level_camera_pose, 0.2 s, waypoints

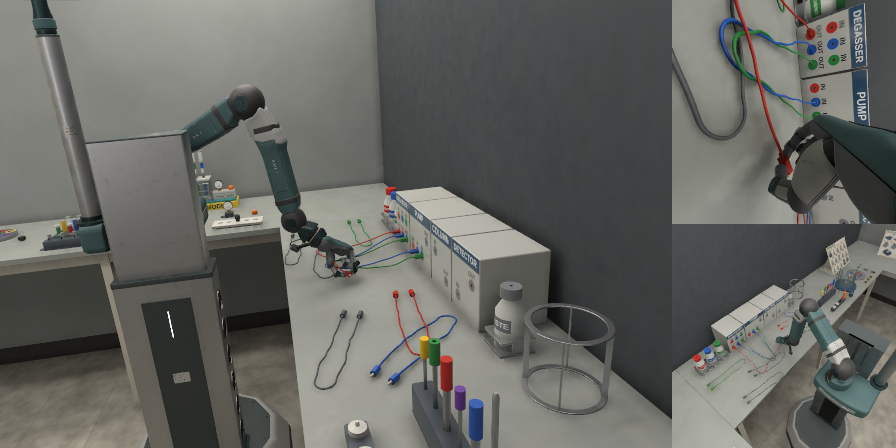R -6 566 1269, 28 82 -51, 87 1 49, 2, tips 18 34 106, 20 58 107, 7 44 64. Base. Camera 588, -2 30 95, 100 8 0
R499641567528582449587501549002t500500500i500500500m500500500 B500500500

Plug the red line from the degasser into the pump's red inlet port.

R501637570528580447583508556000t501509495i501491495m500500499
